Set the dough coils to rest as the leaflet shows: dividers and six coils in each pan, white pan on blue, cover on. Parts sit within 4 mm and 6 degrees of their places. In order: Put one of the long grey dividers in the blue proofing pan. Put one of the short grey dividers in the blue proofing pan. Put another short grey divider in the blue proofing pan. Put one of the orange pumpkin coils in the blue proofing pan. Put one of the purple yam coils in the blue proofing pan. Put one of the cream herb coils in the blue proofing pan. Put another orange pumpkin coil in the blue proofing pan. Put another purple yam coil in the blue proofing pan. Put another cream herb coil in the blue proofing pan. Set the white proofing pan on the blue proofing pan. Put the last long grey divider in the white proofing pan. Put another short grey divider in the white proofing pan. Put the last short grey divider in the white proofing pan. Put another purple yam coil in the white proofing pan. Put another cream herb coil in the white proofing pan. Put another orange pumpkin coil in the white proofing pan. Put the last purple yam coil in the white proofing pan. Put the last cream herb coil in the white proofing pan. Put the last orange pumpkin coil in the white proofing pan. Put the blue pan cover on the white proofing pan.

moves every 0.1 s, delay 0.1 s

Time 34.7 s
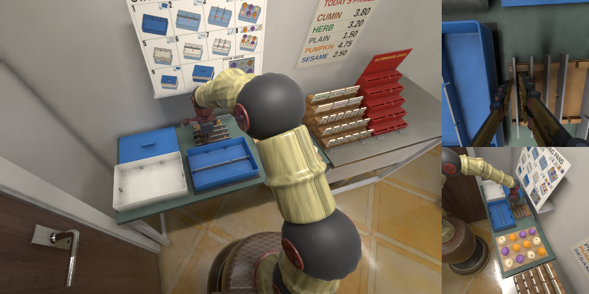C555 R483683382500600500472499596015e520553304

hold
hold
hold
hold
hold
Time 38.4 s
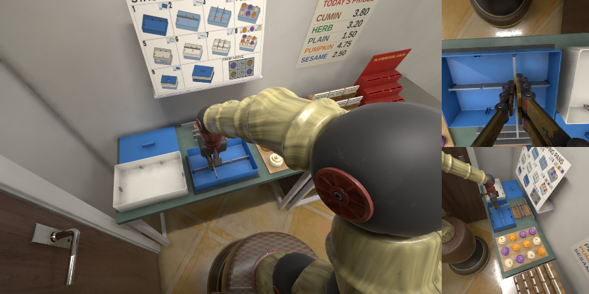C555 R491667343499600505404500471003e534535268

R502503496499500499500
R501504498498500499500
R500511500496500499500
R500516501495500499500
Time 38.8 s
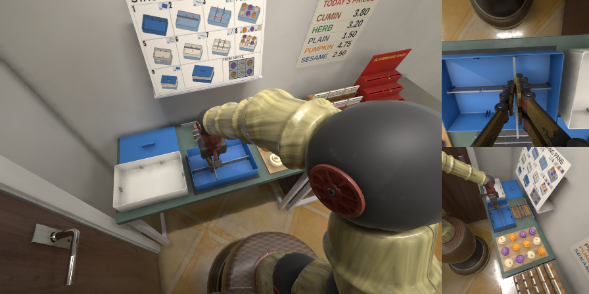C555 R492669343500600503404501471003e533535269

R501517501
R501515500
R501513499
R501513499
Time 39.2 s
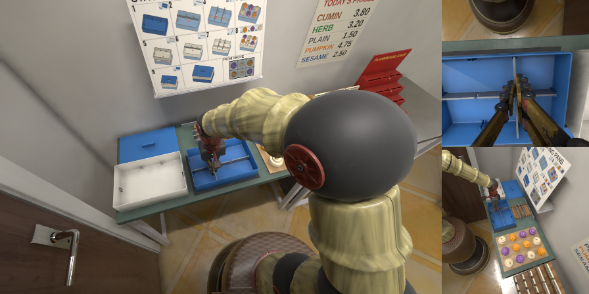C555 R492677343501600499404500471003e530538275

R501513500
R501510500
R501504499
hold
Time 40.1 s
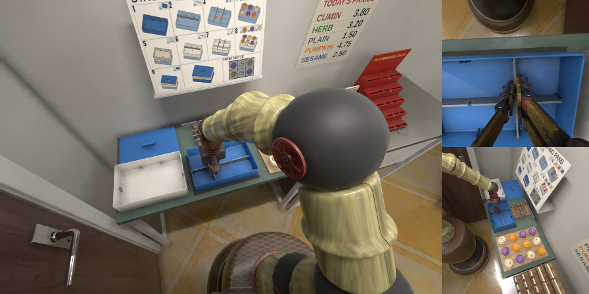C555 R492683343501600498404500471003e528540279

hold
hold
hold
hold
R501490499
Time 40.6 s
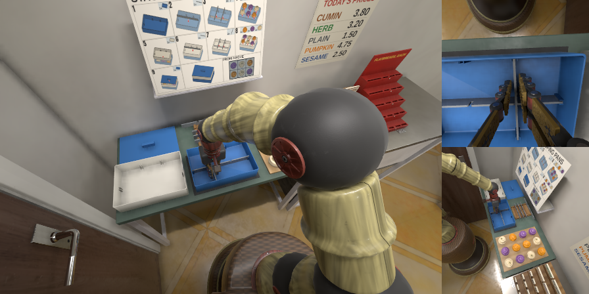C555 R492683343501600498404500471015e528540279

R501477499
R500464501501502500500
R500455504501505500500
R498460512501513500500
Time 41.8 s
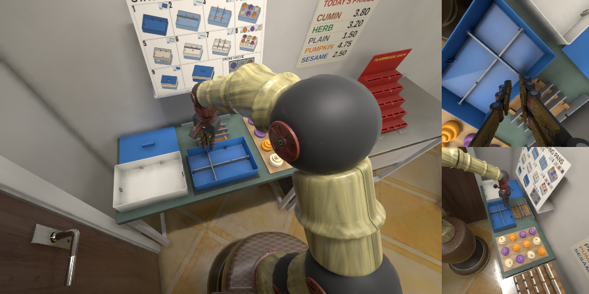C555 R486663368499600505416496554015e527540284

R492497534503535504500
R493504532503533504500
R494516529502529504500
R495525522502521503500
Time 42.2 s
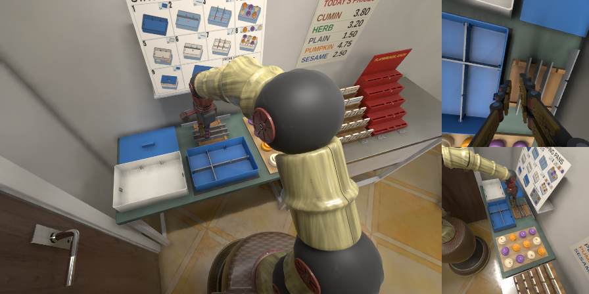C555 R482664382497600509453490588015e524544293

R497526513501510502500
R499518503501503501500
R501507499
hold
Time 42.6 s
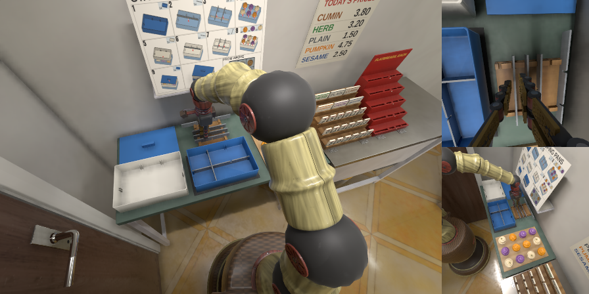C555 R480674389496599510472489595015e521550300

hold
hold
R501505500
R502510500501499499500
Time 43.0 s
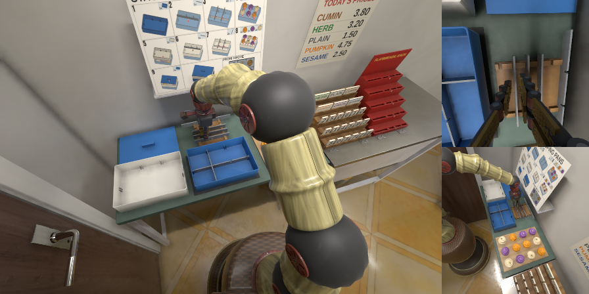C555 R480675389496599511472488595015e521550300

R502511500
R500509500
R500508500
R501508500500500500485
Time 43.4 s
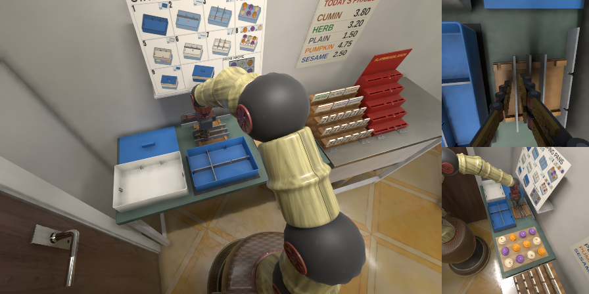C555 R481680389497599512471488595015e520552302

R501504499
R501500498
hold
hold
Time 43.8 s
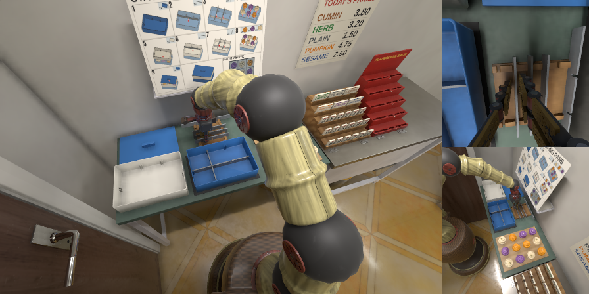C555 R481682389497599512471488595015e520553303

hold
hold
hold
hold
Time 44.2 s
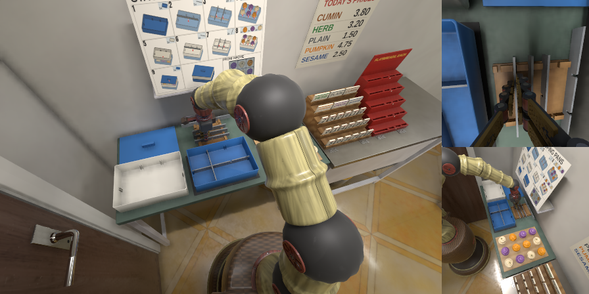C555 R480682389497599512471488595004e520553303

R501490498
R502481497
R502467495
R504459493500498500500
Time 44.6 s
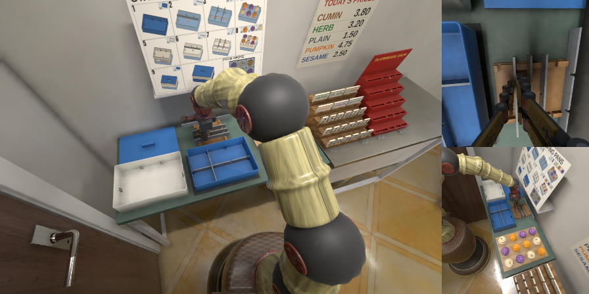C555 R481679389497599512471488595003e521551301

R509458487499491499500
R515465479498482498500
R521479474498473496500
R524493471498467495500
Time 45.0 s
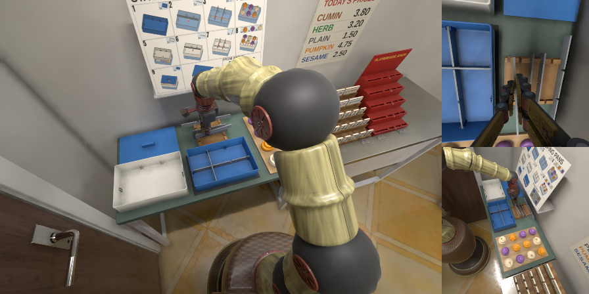C555 R484663383497599511458489590003e525543292

R525501470498465496500
R526501470498465496500
R526501470498465497500
R526501470497465497500
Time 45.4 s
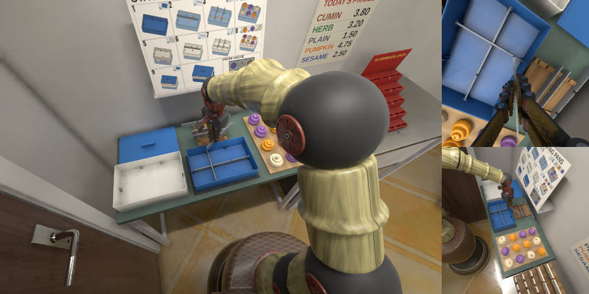C555 R494662371498600508419494559003e531539283

R526501470497465497500
R525501470497465497500
R524501471498466497500
R523501473498469498500
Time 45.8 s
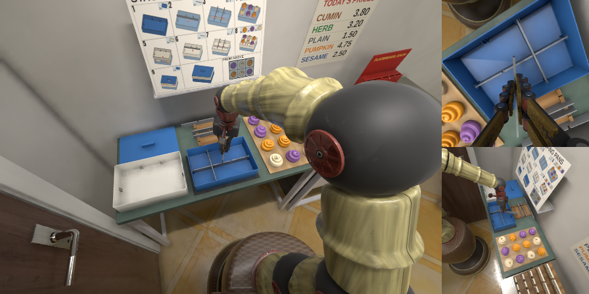C555 R505663359498600503401498510003e536536275

R518500479498476499500
R512500486498483499500
R506499493499491499500
R503499497
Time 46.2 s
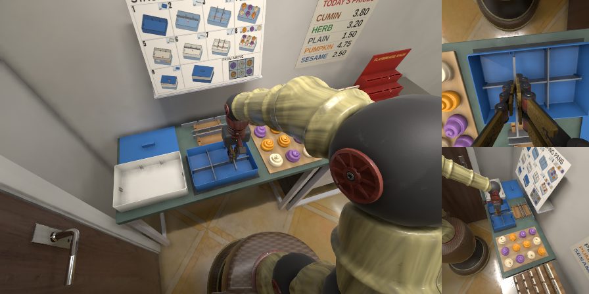C555 R512664350499600501404499474003e539534269

hold
hold
R501501499502500501500
R501503499504500501500
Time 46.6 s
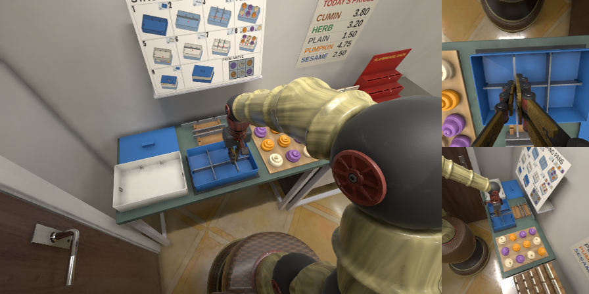C555 R513664350500600501404500471003e539534268

R501505499504500501500
R501506499
R501505498
R501503496
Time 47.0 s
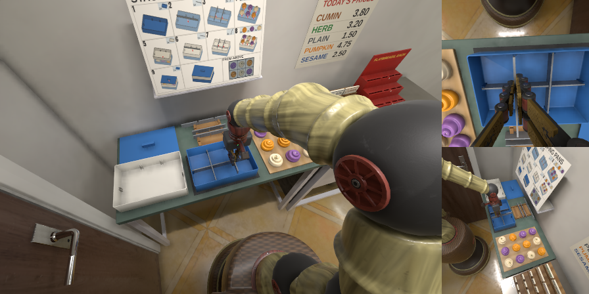C555 R513667350499600504404500471003e540534267

R501503497499500500500
R501505498497500499500
R501511500496500499500
R501516501496500499500
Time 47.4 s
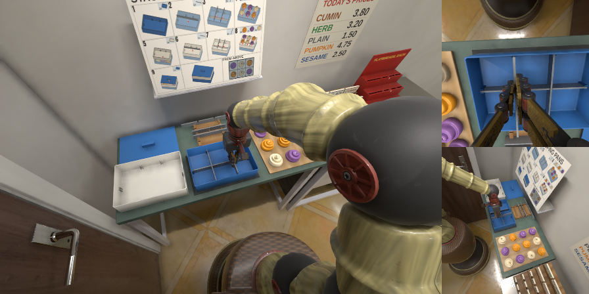C555 R513670349499600502404500471003e539535269

R501517501
R500515500499500500500
R500513499
R501514499
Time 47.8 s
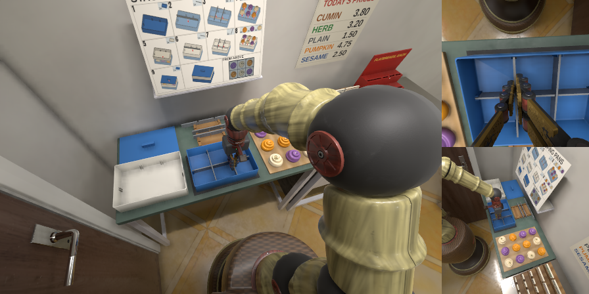C555 R513677349500600498404500471003e537537276

R501513499
R501509499
R501504499
hold
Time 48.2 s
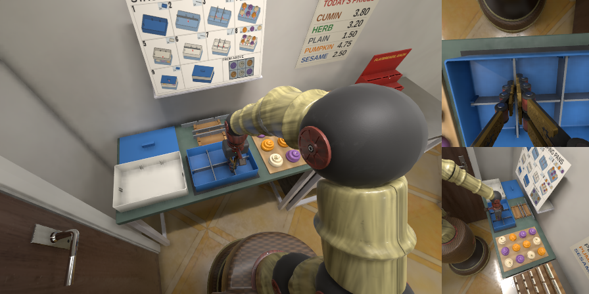C555 R513682349500600499404500471003e536539279

hold
R501499500500500500500
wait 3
R501498499
hold
hold
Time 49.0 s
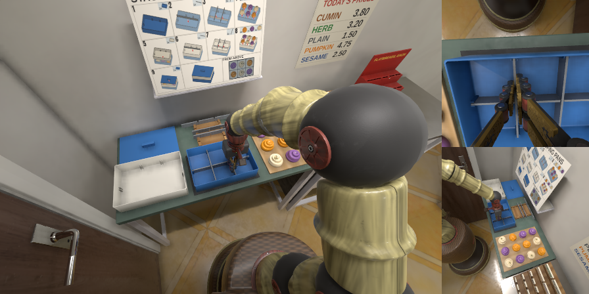C555 R513682350500600499404500471003e536539279

hold
R501498499500500500510
R501499499500500500509
hold
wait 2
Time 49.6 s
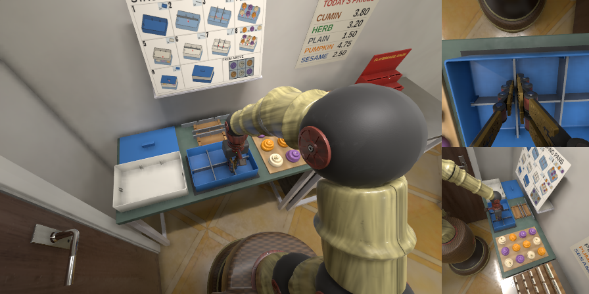C555 R513682349500600499404500471011e536539279

hold
hold
R501490499
R501478499499500500500
R503465501499498500500
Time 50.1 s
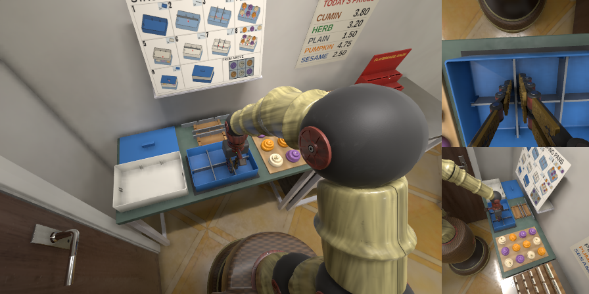C555 R513681349500600499404500471015e536539278

R508457505499494500540
R520464513499484500540
R534480523499473500540
R542495530498467501540
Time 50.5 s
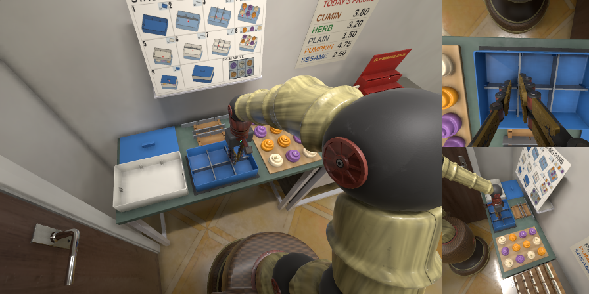C555 R517666353500600498408499460015e540535272

R544500533498465501540
R545503532499464501540
R545504530499463501540
R544506530500464501539
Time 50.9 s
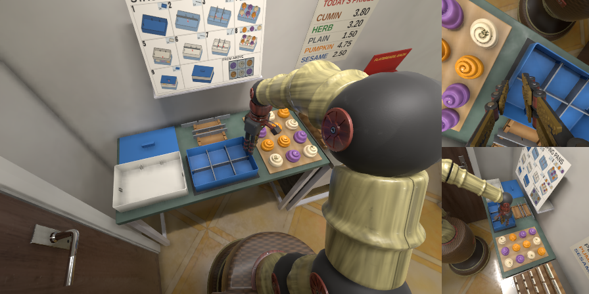C555 R534666366499600495439495421031e543537282

R541509529500466501500
R535510524500472501500
R526508518500480500500
R515504510500488500500
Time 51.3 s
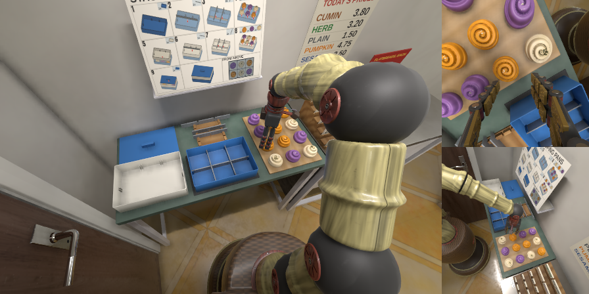C555 R550669378498600493483493402067e548543294

R506501503
hold
R500499499501500499500
R501499499
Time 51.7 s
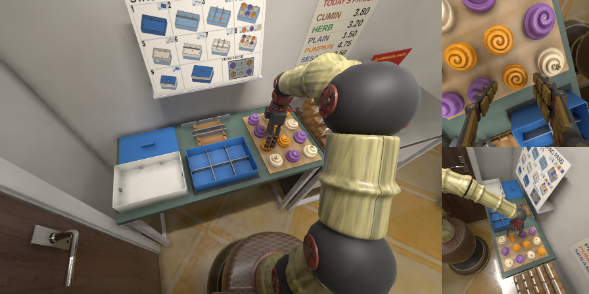C555 R554671380499600492494492400070e550544297

hold
R501503499
R502511499
R502516498500499500500
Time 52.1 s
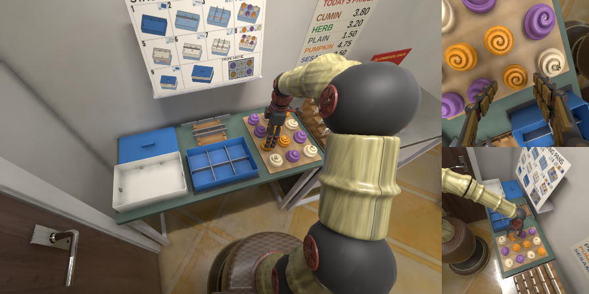C555 R554671381499600493494493400070e550544298

R502515498
R501509498
R500503499
hold
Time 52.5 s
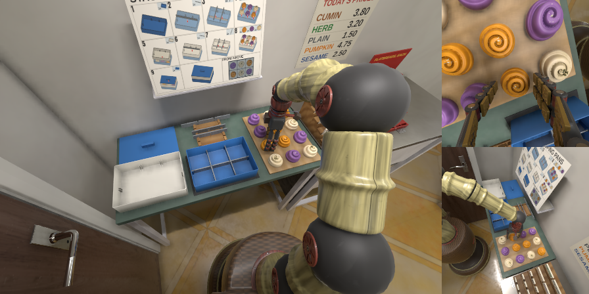C555 R555678380500600493495493400070e550546300

R500498499500500500465
hold
hold
hold
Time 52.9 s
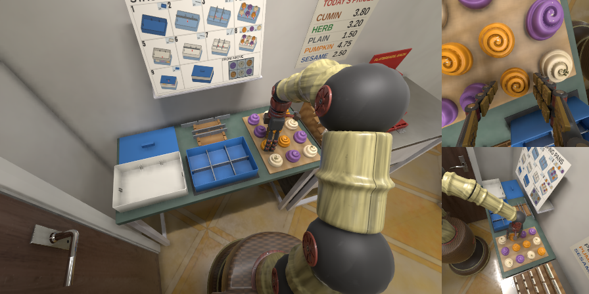C555 R555678380500600493495493400069e550547300

hold
hold
hold
hold
